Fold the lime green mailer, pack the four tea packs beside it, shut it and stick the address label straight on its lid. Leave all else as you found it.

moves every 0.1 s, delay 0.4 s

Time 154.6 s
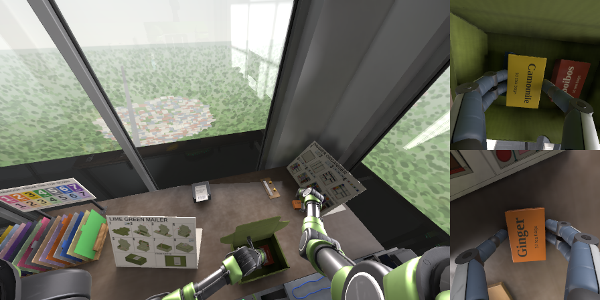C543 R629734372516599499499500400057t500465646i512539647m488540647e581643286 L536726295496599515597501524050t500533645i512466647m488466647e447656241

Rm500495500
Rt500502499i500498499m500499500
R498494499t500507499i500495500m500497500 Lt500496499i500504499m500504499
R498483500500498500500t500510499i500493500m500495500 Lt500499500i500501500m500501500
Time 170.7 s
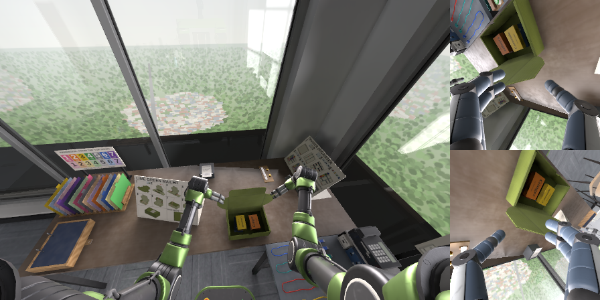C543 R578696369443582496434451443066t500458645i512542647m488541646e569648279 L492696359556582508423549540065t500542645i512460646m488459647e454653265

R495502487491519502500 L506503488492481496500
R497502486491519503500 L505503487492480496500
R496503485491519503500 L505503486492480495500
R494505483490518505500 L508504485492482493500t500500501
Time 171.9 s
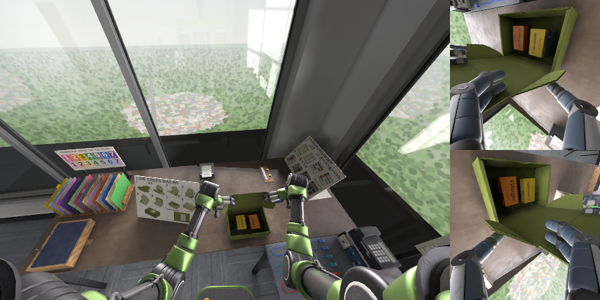C543 R565700356432573503427433492068t500457645i512542647m488541647e565652270 L508700350565573519427568492067t500544646i512460646m488459646e454654260

Rt500501500 L505504492509503492500
R497502495504498505500
hold
hold
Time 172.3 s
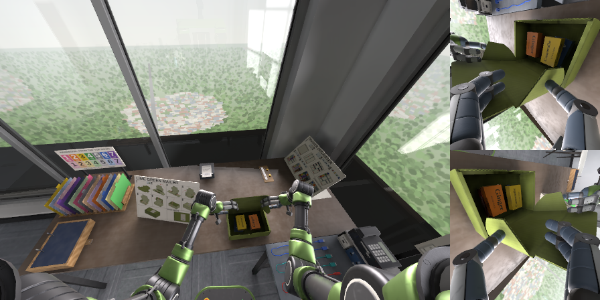C543 R562702352420560504440421487066t500458646i512542647m488541647e566653265 L512702346577560522439579499065t500542646i512460646m488459646e451656251

Rt500499500 L500499499500500499500
L500499499
hold
Lt500501500
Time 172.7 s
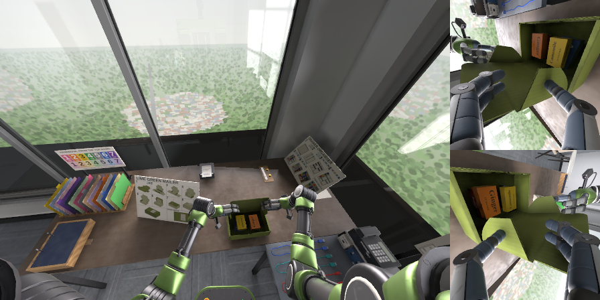C543 R561702350416554505446418482065t500459646i512542647m488541646e566654264 L513703345580555524443582505065t500541646i512460646m488459646e450656249

R501499500 L498499500499500500500
R508497505498502500500 L487497505497497499500
R516495511496504500500 L476494511494494498500
R523492516494506500500 L470492515491490496500
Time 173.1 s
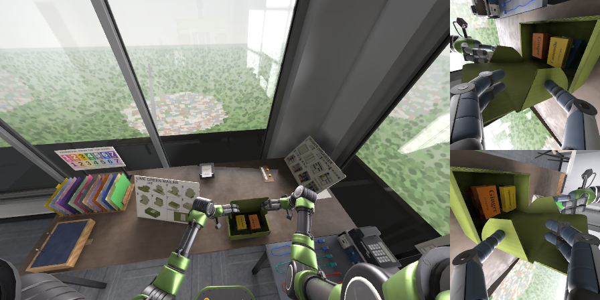C543 R561702350416554505446418482066t500458646i512542647m488541646e566654264 L513703345580554524443582505065t500541646i512460646m488459646e450656249

R527489518493508501500 L471493515489487494500
R529485519493509501500 L474494514487484493500
R529478518493511501500 L476495513487483493500
R525464512496514503500 L477495512486483493500
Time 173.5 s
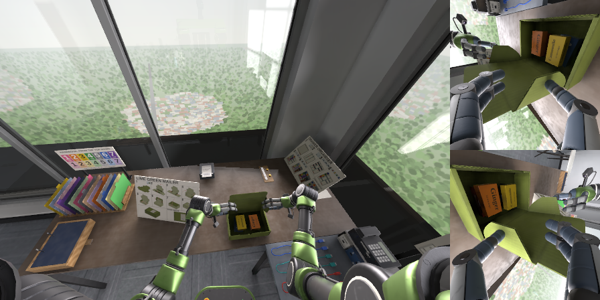C543 R565701353416554506445417487067t500458646i512542647m488541646e568653268 L507701348580554526445583498066t500542646i512460646m488459646e450656251

R519449506499517505500 L479496512486483493500
R507438503502519506500 L482498513486482492500
R494434504503520506500 L486499515487482492500
R480435507503521506500 L489500517487482492500
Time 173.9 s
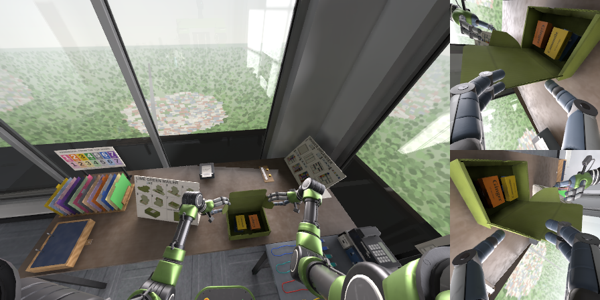C543 R574695359416554512446416499067t500458646i512542647m488541646e573650274 L499700352579552532453585476066t500542646i512460646m488459646e449656253

R468440510502522506500 L490500517487482493500
R455448512502522507500 L491501517487482493500
R446458512501522508500 L492500516487483493500
R438471511502522509500 L494500511491488495500
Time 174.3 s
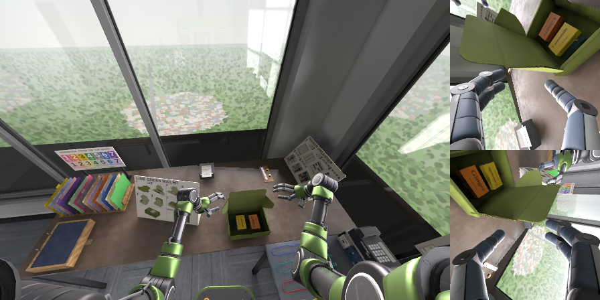C543 R574675362418548531452413509067t500458646i512542647m488541646e572651271 L494699358576551540468583455066t500542646i512460646m488459646e449655257

R433483511502522510500 L496499506495493497500
R430494510502522510500
R433501508501520510500
R451507505501514508500
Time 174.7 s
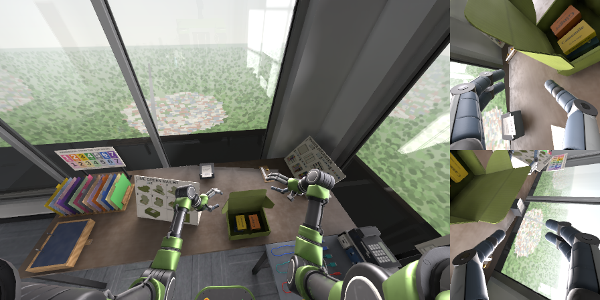C543 R559661366425542552462409518067t500458646i512542647m488541646e566653265 L492699363572551546484578440066t500542646i512460646m488459646e448654261

R473512502
R490515501
R498516498
R500514492
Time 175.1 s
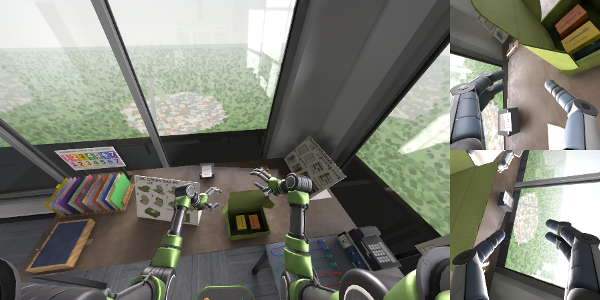C543 R539660370435534568476406524067t500458646i512542647m488541646e560655257 L492699364571551547486577438066t500542646i512460646m488459646e449654262

R501511484
R502510478
R502512474
R502517473499499499500t500496500
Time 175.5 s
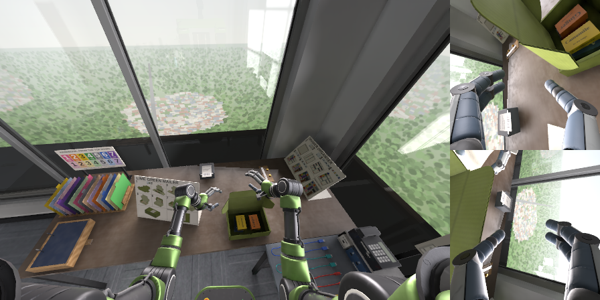C543 R536665370436532569478405524067t500458646i512542647m488541646e559656253 L492700364571551547486577438066t500542646i512460646m488459646e449654262

R501522474499498499500t500493500
R501528476498496499500t500489500
R500534479498495499500t500484501
R499539483497494499500t500478501
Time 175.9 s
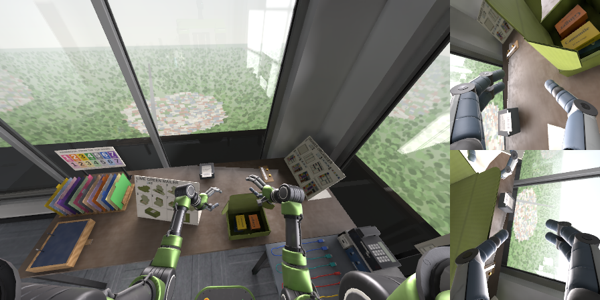C543 R537667364436533569477406524058t500466645i512542647m488541646e558656247 L492699364572551547486577438066t500542646i512460646m488459646e449654263

R499538489498494499500t500479500
R500536493498494499500t500485500
R500534497499494498500
R499532501499495498500t500494500
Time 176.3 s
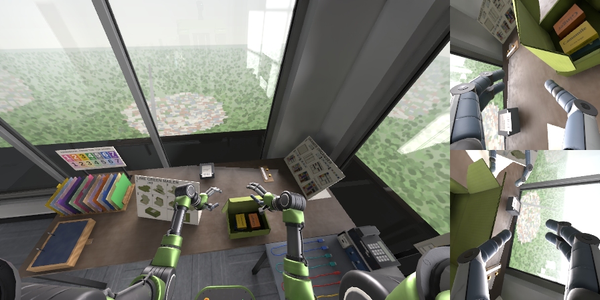C543 R538675357434537565474407526063t500461645i512541647m488541646e557656242 L492699365572551547486577438066t500542646i512460646m488459646e449654263

R498531505498496498500t500492500
R497526506498497499500t500486500
Rt500481501
Rt500482500
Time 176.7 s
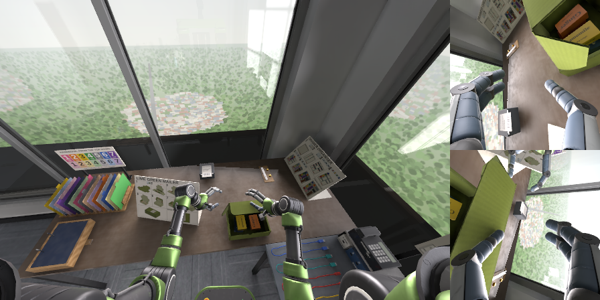C543 R538685355431539561470408525063t500461645i512542647m488541646e557656241 L492699364571551547486577438066t500542646i512460646m488459646e449654263

hold
Rt500494500
Rt500498500
Rt500501500
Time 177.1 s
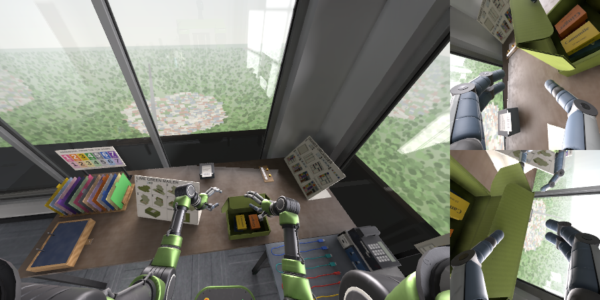C543 R537691356429541558469409526073t500452645i512541647m488541646e558656243 L492700364571551547486577438066t500542646i512460646m488459646e449654262

Rt500503500
Rt500504500
Rt500504500
Rt500504500
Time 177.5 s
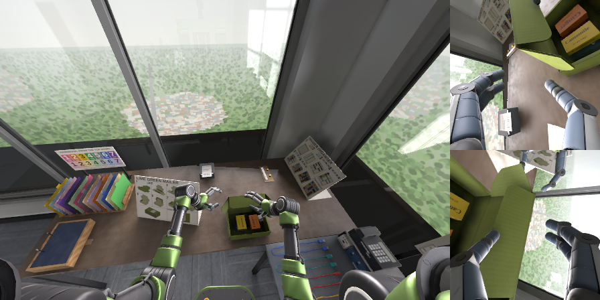C543 R537691356429541558469409526075t500449645i512541647m488541646e558656243 L492699364571551547486577438066t500542646i512460646m488459646e449654262

Rt500503500
Rt500503500
hold
hold
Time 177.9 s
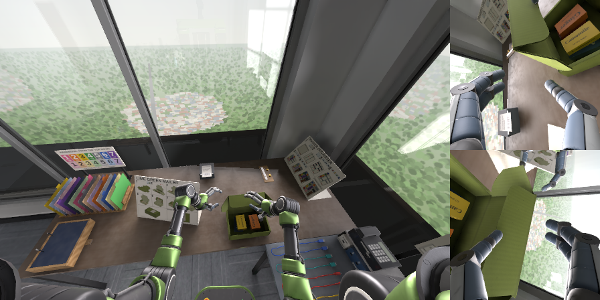C543 R537692356429541558469409526069t500455645i512541647m488541646e557656243 L492699364571551547486577438066t500542646i512460646m488459646e449654262

hold
R505498486500498500500
R513496473500497499500t500499501
R528495467498494499500
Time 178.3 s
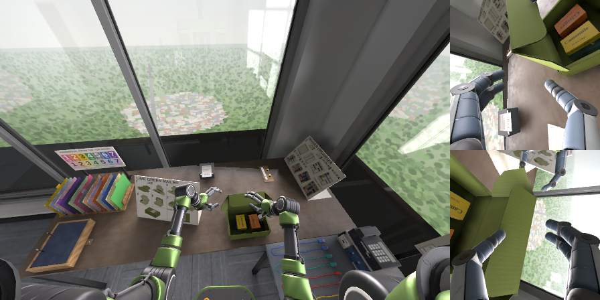C543 R537692356429541558469409526065t500459645i512541647m488541646e557656243 L492699364571551547486577438066t500542646i512460646m488459646e449654262

R542494472497492499500
R555493484495490500500
R563495495493489500500
R566500508492488499500t500500499
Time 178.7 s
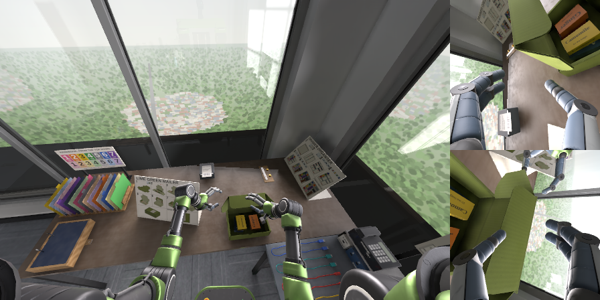C543 R541691350428542556467409526065t500459646i512541647m488541646e557656239 L492699364572551547486577438066t500542646i512460646m488459646e449654262

R566506517492487499500 L500500500
R564510524493486498500
R560512528492487498500
R545514537490492499500
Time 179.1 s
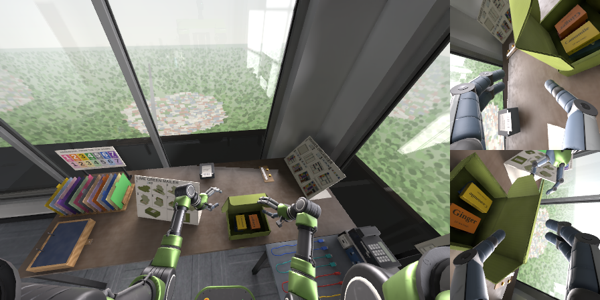C543 R559690347423545545464411528066t500458646i512541647m488541646e560656249 L492699364572551547486577438066t500542646i512460646m488459646e449654263

R526514545487498501500
R509513546485505502500
R498510542484509503500
R491508536484512503500
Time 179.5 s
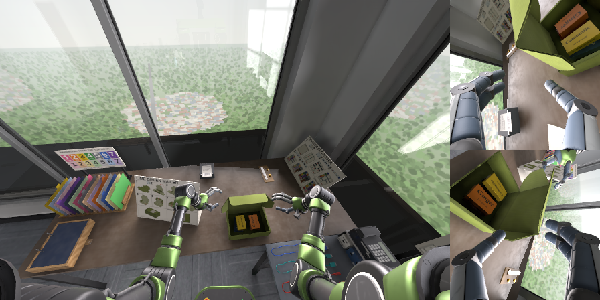C543 R578694355418549529459414530066t500458645i512541647m488541646e573651269 L491700364571551547486577438066t500542646i512460646m488459646e448654262

R488506530486513503500
R490503520490510502500
hold
hold
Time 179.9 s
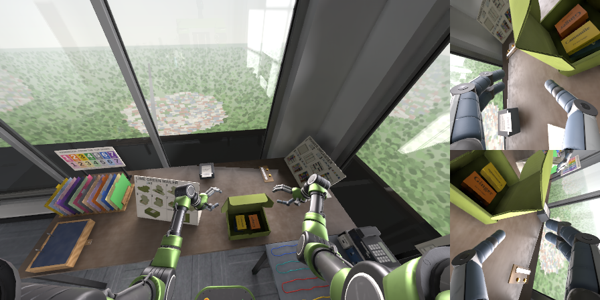C543 R580698369418551526465419547066t500458645i512541647m488541646e580643286 L491700364571552547486577438066t500542646i512460646m488459646e448654261

hold
hold
R487503488496504502500 L512503491496496497500
R476507477492507503500 L524507484492493495500
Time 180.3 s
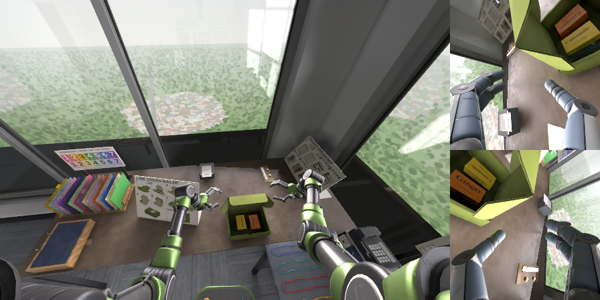C543 R577699375419551529471423557066t500458645i512541647m488541646e581639292 L492700364571551547486577438066t500542646i512460646m488459646e448654261

R469510471489508504500 L532509480490492493500
R470509472490505504500 L532508481492495493500
R472508477494498504500 L530508485495502495500
R474507481499492503500 L527507488500508498500
R482508482507488502500 L520508488508512500500
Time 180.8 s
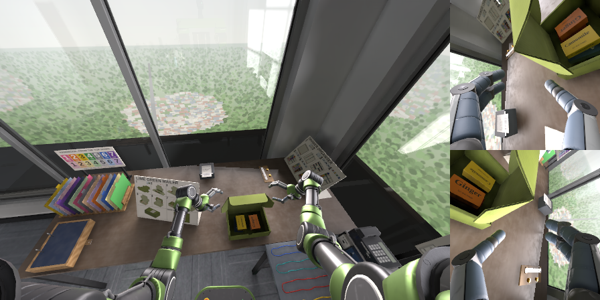C543 R573701371420551530475425562066t500458645i512541647m488541646e577643286 L496701361571552548491574434066t500542646i512460646m488459646e449655259

R490509481514488502500t500499501 L513509484515512502500
R496510479520489502500 L507510480520511502500
R498509478522490503500 L505509478522510502500
R499510477523490503500 L504510477523510502500
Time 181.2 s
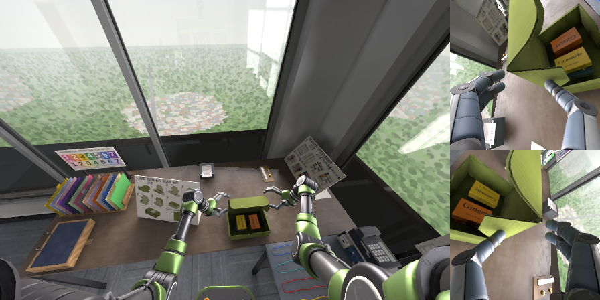C543 R565703364417550525476428566066t500459645i512541647m488541646e574646283 L506703357574550544493572431065t500542646i512460646m488459646e450655259

R500511478523490503500 L503511478523510503500
R501515479523490501500 L503514480523510504500
R501518480523490500500 L503518481522510505500
R501521481522490499500i500499500 L503520481522510506500
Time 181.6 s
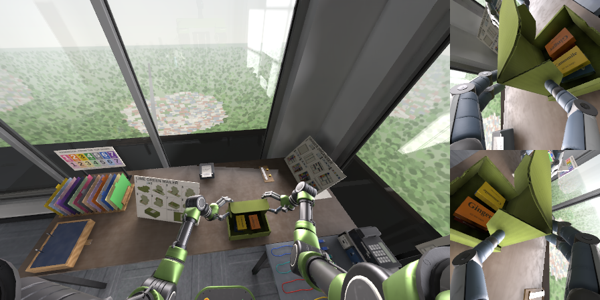C543 R563706358413543524471416547067t500457646i512542647m488541646e572650274 L508706351579543544483584448066t500542646i512459646m488459646e449656250

R501521481521491499500 L502522481521510506500
R501521485516493499500i500498500 L501521485516508505500i500502500
R501520490510495500500 L500520490510505503500
R501520494506497499500t500501499i500497499 L499520494505503502500
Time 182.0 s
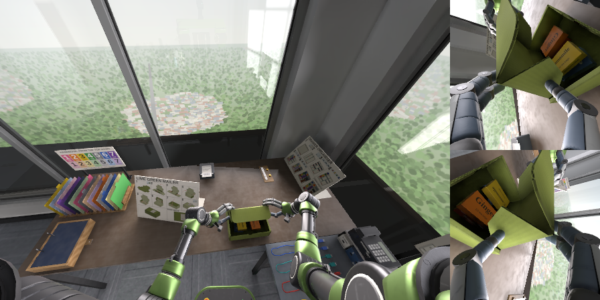C543 R564711352410536524469407521067t500457646i512542647m488541646e570653267 L510711345582536545475593472067t500542646i512458646m488459646e447656242

R500519497504498499500 L499519496503502501500
R500514498i500497500 L499514497502502501500i500502500
R500507499501499500500
Rt500498500
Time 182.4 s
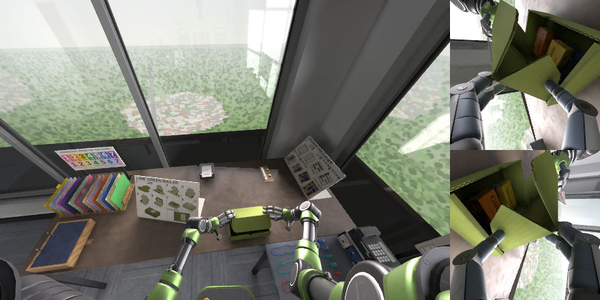C543 R564718348408532522467406502067t500458646i512542647m488541646e570653265 L510718341584533544468594490067t500542646i512458646m488459646e447656239

Rt500496501 L500502499t500503500i500503500
Rt500495501i500496500 Lt500504500i500504500
Rt500494501 Lt500505500
R506500498500501498500t500504500i500499500m500491500 Lt500506500
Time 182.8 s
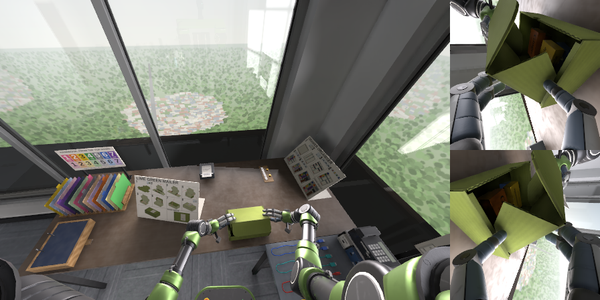C543 R565722347408532522467406499063t500462645i512543646m488541646e571653267 L510722340584532543467594493064t500539645i512458647m488459646e447656240

R518498495500502495500m500488500 Li500505500
R526491488499505492500t500505500m500488500 Lt500507500
R525481478497509490500t500505500i500499500m500495500 Lt500508500
R517473468495513488500t500504500i500499500m500497500 Lt500509500
R510468461494516488500t500500501m500500501 Lt500510500
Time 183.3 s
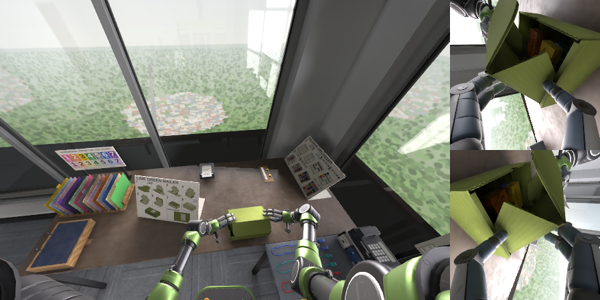C543 R567722347409534522465406499058t500464645i512543647m488535646e571653266 L510722340584533543467594493062t500538645i512459647m488459646e447656240

R501466461493518488500t500502500i500497500m500497500
R492467466492519488500t500507499i500493500m500494499 Lt500510501i500502500
R482469473490519489500t500509497i500492499m500492498 Lt500510501
R474471480489518490500t500501500i500494500m500501500 Lt500511501
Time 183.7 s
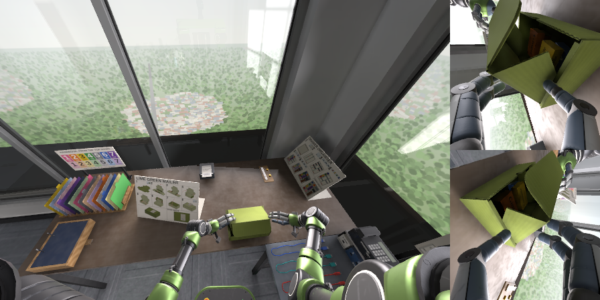C543 R573715339417546531454412508051t500468645i512543647m488529647e564656254 L510721340584533543467594493063t500539645i512460647m488459646e446656240

R469473485489518490500i500490500 Li500501500
R467474487489518490500t500500501i500499500m500502501
R463479491489519491500t500498501i500498500m500502501 Lt500512500
R458487497489519492500t500500501i500499500m500500501
